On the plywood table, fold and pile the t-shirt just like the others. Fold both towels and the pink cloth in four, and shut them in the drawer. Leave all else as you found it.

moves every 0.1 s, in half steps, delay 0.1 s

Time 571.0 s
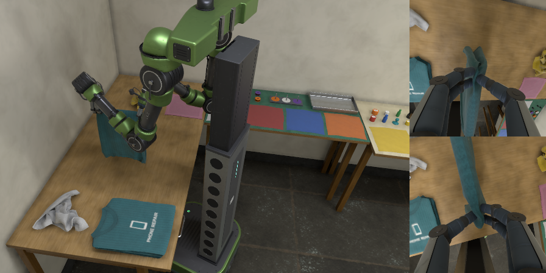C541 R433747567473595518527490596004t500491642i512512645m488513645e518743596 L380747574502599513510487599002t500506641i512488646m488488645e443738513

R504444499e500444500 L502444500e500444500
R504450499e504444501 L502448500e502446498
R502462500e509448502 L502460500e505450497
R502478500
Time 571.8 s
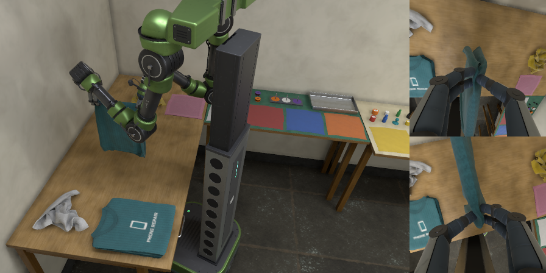C541 R433737566473595518527490596004t500491642i512512645m488513645e520732597 L380737574502599513510487599002t500506641i512488646m488488645e444727513

hold
hold
hold
hold
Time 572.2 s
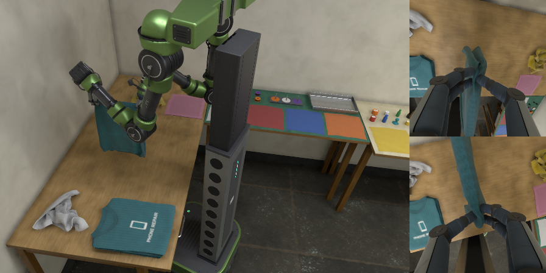C541 R433737566473595518527490596004t500491642i512512645m488513645e519732597 L380737574502599513510487599002t500506641i512488646m488488645e443727513

hold
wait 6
B499500502
B492499509
R504498499 B480497522
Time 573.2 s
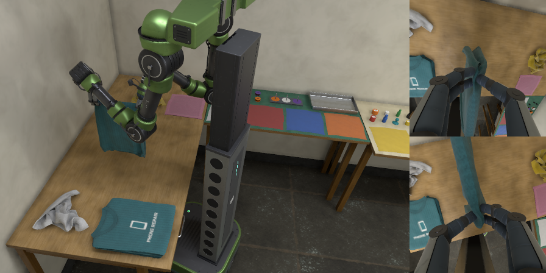C541 R433737566473595517526490596004t500491642i512512645m488513645e520732597 L380737573502599513509487599002t500506641i512488646m488488645e445727512

L507496496502500500500 B466495537
B455493550
B445491560
B439489567
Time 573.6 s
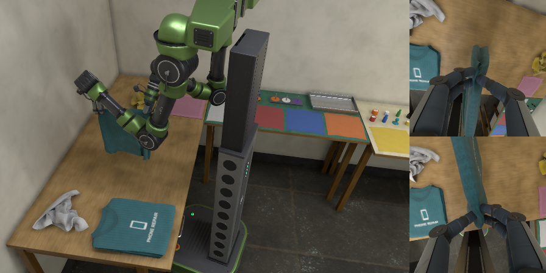C541 R448737549471595514513490599004t500491642i512512645m488513645e530732592 L395737549500599514496486599002t500506641i512488646m488488645e467727498

B436488571
B436488572
B438489571
B443490566
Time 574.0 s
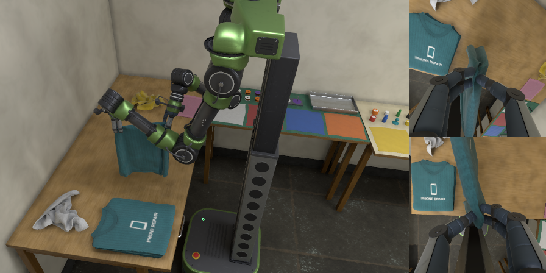C541 R474737529469595508493490599004t500491642i512511645m488513645e544732588 L422737518497599514476486596001t500506641i512488646m488488645e502727482

B450491557
B459493546
Ri500486494 B470495533
B483498519
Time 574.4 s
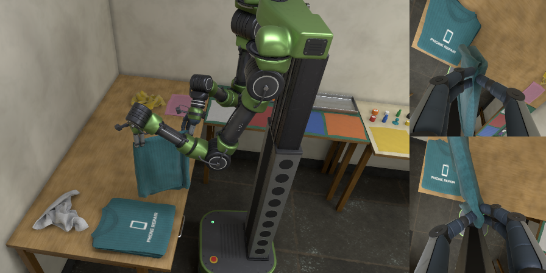C541 R494737519468595503479489597003t500491642i512511645m488513645e554732586 L444736500495599513462486592001t500506641i512488646m488488645e527727477

hold
hold
hold
hold
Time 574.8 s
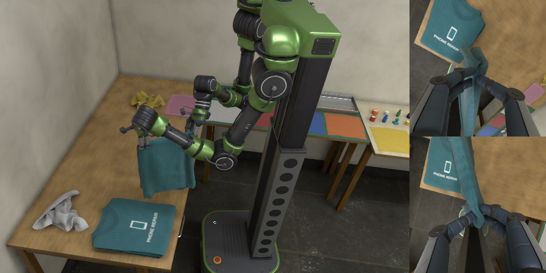C541 R493737518468595503478490597003t500491642i512511645m488513645e555732586 L444737499495599513461486591001t500506641i512488646m488488645e529727476

hold
hold
hold
hold
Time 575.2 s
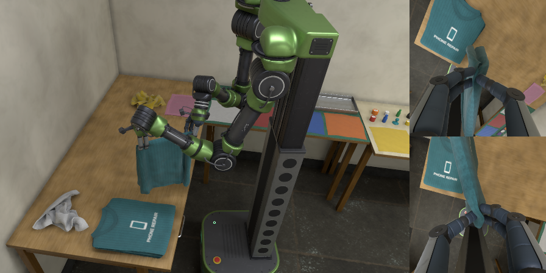C541 R495737518468595503478490597003t500491642i512511645m488513645e555732587 L445737499495599513461486591001t500506641i512488646m488488645e530727476

hold
hold
hold
hold
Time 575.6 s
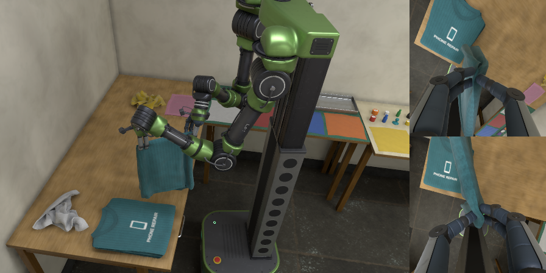C541 R494737518468595503478490597003t500491642i512511645m488513645e555732586 L444737499495599513461486591001t500506641i512488646m488488645e529727476

hold
R504498501
hold
hold
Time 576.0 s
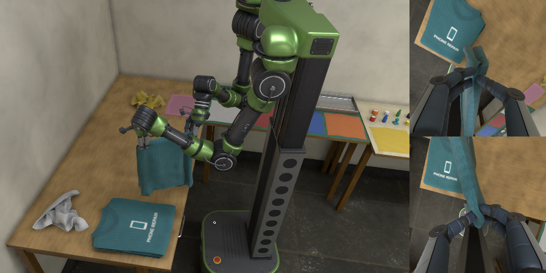C541 R494737518468595503478490597003t500491642i512511645m488513645e555732586 L445737499495599513461486591001t500506641i512488646m488488645e529727476

hold
hold
hold
hold
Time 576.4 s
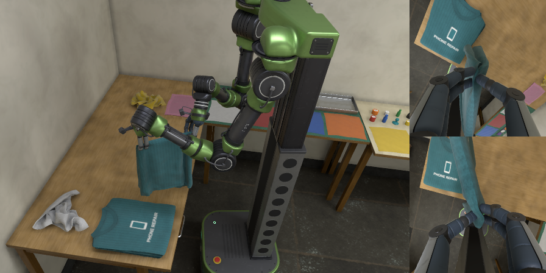C541 R494737518468595503478490597003t500491642i512511645m488513645e555732586 L445737499495599513461486591001t500506641i512488646m488488645e529727476

hold
hold
hold
hold
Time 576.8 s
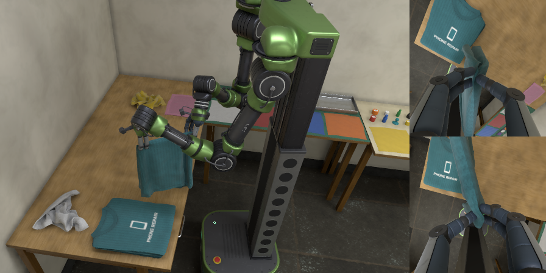C541 R494737518468595503478490597003t500491642i512511645m488513645e555732586 L445737499495599513461486591001t500506641i512488646m488488645e529727476

hold
hold
hold
hold
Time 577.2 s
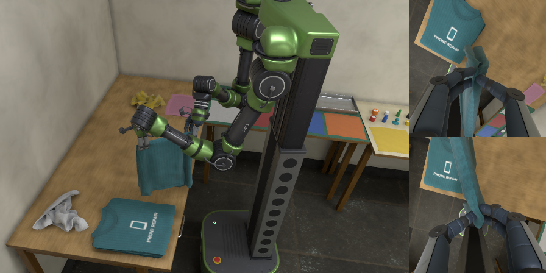C541 R494737518468595503478490597003t500491642i512511645m488513645e555732586 L445737499495599513461486591001t500506641i512488646m488488645e529727476

hold
hold
hold
hold
